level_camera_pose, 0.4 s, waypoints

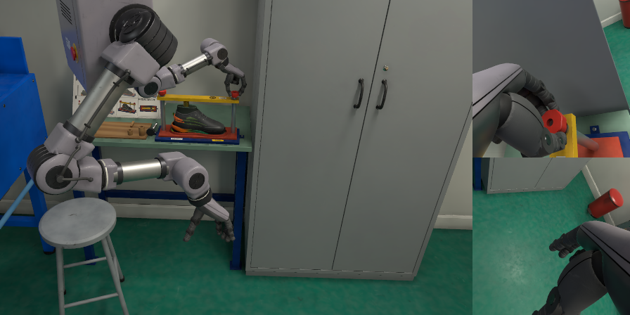R -55 809 922, -20 96 -21, 80 29 53, 96, tips 15 -12 123, 26 105 124, 5 106 125, -16 106 122, -40 102 103. L 22 698 1707, -1 100 0, -91 -1 -41, 28, tips 15 -26 124, 22 -68 125, 5 -69 125, -11 -40 60, -27 -38 55. Base. Camera 1691, 2 51 86, 100 -4 0
R486702480480596479580529553096t500500500i500500500m500500500r500500500l500500500 L506674677499600500409499459028t500500500i500500500m500500500r500500500l500500500 B500500500

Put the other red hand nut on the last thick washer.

R486702481480596478580529553096 L505674677500600500412500547013t501478493i499508498m500510497r500498496l500499497
